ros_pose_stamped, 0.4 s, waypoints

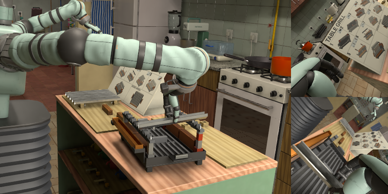R 427 -562 1025, 11 0 -99, 11 99 1, 16, tips 12 24 104, 17 52 105, 4 53 105. L 509 369 1118, 0 -1 -100, -90 44 0, 40, tips 13 -13 104, 18 -65 105, 3 -66 105. Base. Camera -73 -1350 1340, 44 86 -27, 89 -45 4
right_pose: {position: {x: 0.4271, y: -0.5619, z: 1.0252}, orientation: {x: 0.053, y: 0.997, z: 0.000, w: 0.054}}
right_gripper: {position: 0.0162}
right_thumb: {thumb_x: 0.0124, thumb_y: 0.0237, thumb_z: 0.1042}
right_index: {index_x: 0.0172, index_y: 0.0522, index_z: 0.1050}
right_middle: {middle_x: 0.0036, middle_y: 0.0528, middle_z: 0.1054}
left_pose: {position: {x: 0.5093, y: 0.3687, z: 1.1176}, orientation: {x: 0.531, y: -0.847, z: 0.003, w: 0.002}}
left_gripper: {position: 0.0398}
left_thumb: {thumb_x: 0.0129, thumb_y: -0.0131, thumb_z: 0.1043}
left_index: {index_x: 0.0178, index_y: -0.0654, index_z: 0.1052}
left_middle: {middle_x: 0.0032, middle_y: -0.0656, middle_z: 0.1050}
base: {forward: 0.0000, left: 0.0000, turn_left: 0.000}

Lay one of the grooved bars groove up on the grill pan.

right_pose: {position: {x: 0.4266, y: -0.5625, z: 1.0219}, orientation: {x: 0.054, y: 0.997, z: -0.002, w: 0.054}}
right_gripper: {position: 0.0013}
right_thumb: {thumb_x: 0.0131, thumb_y: 0.0358, thumb_z: 0.1010}
right_index: {index_x: 0.0169, index_y: 0.0439, index_z: 0.1023}
right_middle: {middle_x: 0.0032, middle_y: 0.0476, middle_z: 0.1031}
left_pose: {position: {x: 0.5089, y: 0.3691, z: 1.1176}, orientation: {x: 0.531, y: -0.847, z: 0.003, w: 0.003}}
left_gripper: {position: 0.0399}
left_thumb: {thumb_x: 0.0130, thumb_y: -0.0129, thumb_z: 0.1042}
left_index: {index_x: 0.0177, index_y: -0.0654, index_z: 0.1051}
left_middle: {middle_x: 0.0033, middle_y: -0.0656, middle_z: 0.1050}
